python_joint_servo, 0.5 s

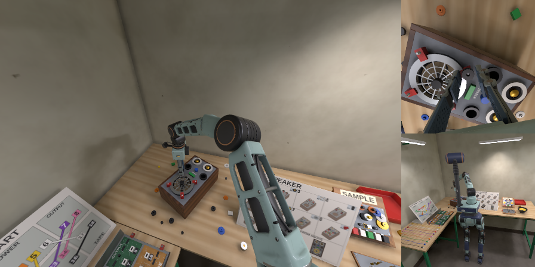R joints -26 55 31 71 -29 61 -47, 482 420 953, 0 0 -100, 96 29 0, 33. Torso joints 421. Base. Head 17 35. Camera 5 160 1575, 79 23 -57, 29 -96 0
arm.servo_j([-0.447, 0.968, 0.541, 1.240, -0.505, 1.065, -0.828])
arm.gripper.move(0.033)
torso.move(0.421)
base.move(0.000, 0.000, 0.000)
head.move(0.289, 0.603)

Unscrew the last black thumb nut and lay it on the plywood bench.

arm.servo_j([-0.560, 0.924, 0.333, 1.241, -0.311, 1.024, 0.148])
